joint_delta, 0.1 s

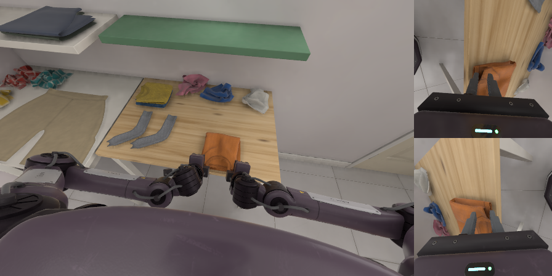R joints 40 46 -92 130 -1 -80 4, 377 -62 46, 62 5 -78, -78 4 -62, 30. L joints 35 48 -95 130 34 -77 -29, 380 80 45, 62 -6 -78, 78 4 62, 20. Torso joints 733. Base. Head 10 56. Camera 125 12 632, 55 10 -83, 17 -99 0

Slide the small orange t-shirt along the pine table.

R322495699519466493379500 L356490671520451477453510 B500500500 E501500
